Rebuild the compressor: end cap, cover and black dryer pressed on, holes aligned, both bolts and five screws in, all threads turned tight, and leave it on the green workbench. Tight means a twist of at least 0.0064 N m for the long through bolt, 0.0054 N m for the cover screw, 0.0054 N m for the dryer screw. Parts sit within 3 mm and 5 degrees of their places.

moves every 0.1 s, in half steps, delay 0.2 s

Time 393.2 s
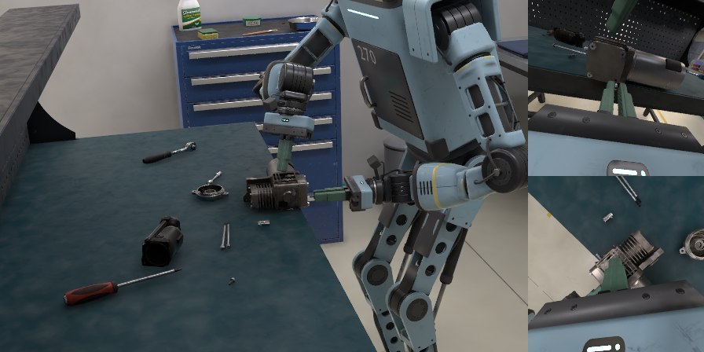C521 R503657669482591462409499542000e500630762 L523677679401500489489499599008e626648633

R498512499
R498512499
R500514500
R501516503
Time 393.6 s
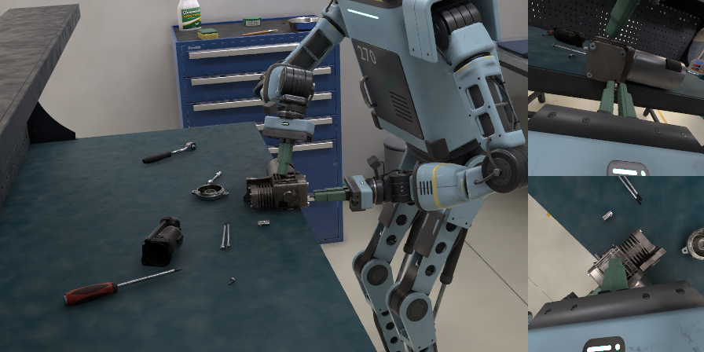C521 R503659669482591462409499542000e501631762 L523677679401500489489499599008e626648633

R501518503
R501520503
L498500499
hold
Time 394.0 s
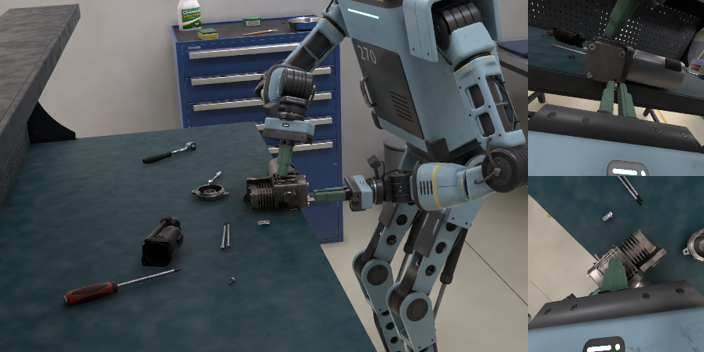C521 R503660669481590461409499542000e501631763 L523677680401500489489499599008e626648633

hold
R501522503 L497498498
L492498498500502500500
L489496496498504499500
L487498495
L488498497
